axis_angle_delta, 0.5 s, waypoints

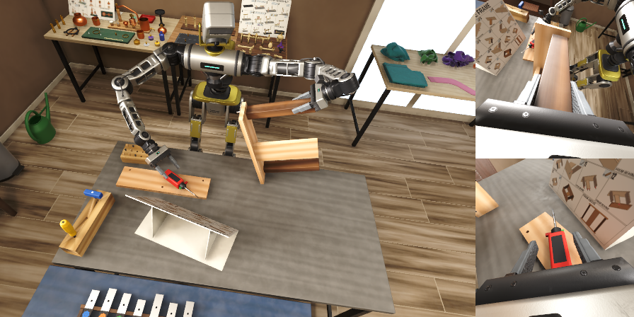R 565 -109 859, 43 75 -51, 87 -50 0, 66. L 414 400 1235, -2 -76 -65, -100 1 1, 52. Base. Camera 1281 223 1921, -63 -2 -78, -13 99 8

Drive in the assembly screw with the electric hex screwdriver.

right position: 0.8 1.2 -6.0; rotation: 0.71 0.04 0.71 0.7
left position: 0.0 0.0 0.2; rotation: -0.76 -0.55 0.35 0.5; gripper: 4.1
base: 0.0 0.0 0.0
